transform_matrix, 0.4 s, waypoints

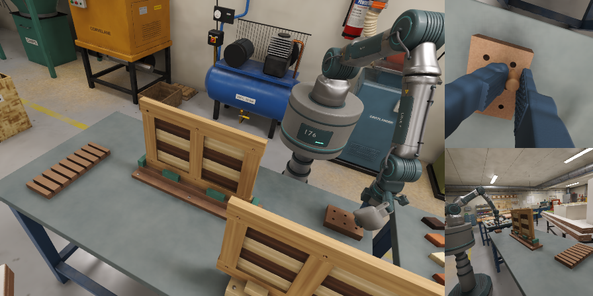R 550 223 841, 1 0 -100, 100 -5 1, 14. Base. Camera 1249 -82 1535, -74 -24 -63, -39 92 10
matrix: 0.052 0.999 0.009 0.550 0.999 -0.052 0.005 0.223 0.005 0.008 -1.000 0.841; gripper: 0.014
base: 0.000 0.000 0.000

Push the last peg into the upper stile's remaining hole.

matrix: 0.111 0.992 0.056 0.580 0.979 -0.119 0.167 0.141 0.172 0.037 -0.984 0.955; gripper: 0.000
